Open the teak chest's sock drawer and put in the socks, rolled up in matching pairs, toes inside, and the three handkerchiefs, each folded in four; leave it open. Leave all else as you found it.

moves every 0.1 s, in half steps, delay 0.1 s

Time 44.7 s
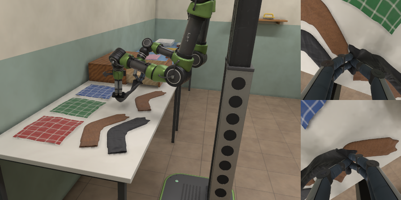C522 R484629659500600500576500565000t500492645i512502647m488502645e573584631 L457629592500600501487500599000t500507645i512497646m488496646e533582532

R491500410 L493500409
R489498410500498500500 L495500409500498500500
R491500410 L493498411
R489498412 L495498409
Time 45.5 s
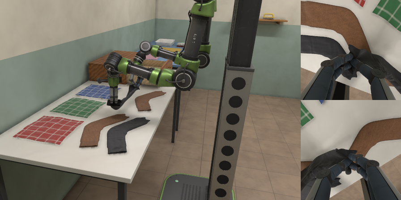C522 R480629629500600500575500566000t500492645i512502647m488502645e578584628 L454629562500600500485499599000t500507645i512497646m488496646e540583524

R491500410 L493500409
R489498410500498500500 L493498409500498498500
R489498412500498500500 L493498411
R489498412 L495498411
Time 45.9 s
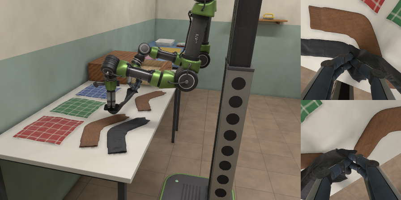C522 R478629614500600500575500567000t500492645i512502647m488502645e577584629 L453629547500600501485499599000t500507645i512497646m488496646e541583522

R491498412 L495500411498498500500
R491500412498498500500 L495500411
R489498412 L495498411498498500500
R489498412 L493498411
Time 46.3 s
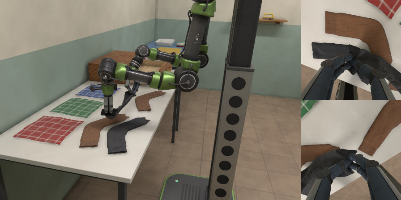C522 R476629600500600500574500567000t500492645i512502647m488502645e574584628 L451629531500600500484500599000t500507645i512497646m488496646e540583521

R490498416500498500500 L494498413498498500500
R491498420 L495500417
R493500428 L497500427
R493498436 L497498435
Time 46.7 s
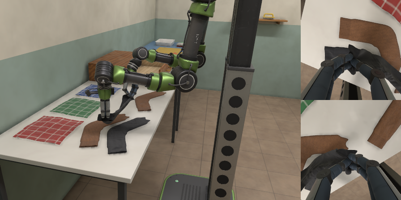C522 R474629586500600500573499568000t500492645i512502647m488502645e569584626 L450630517500600500483500598000t500507645i512497646m488496646e538583519

R495500446 L497498445
R496498456 L498498455500498500500
R498500466 L500498467
R498498476 L500498475
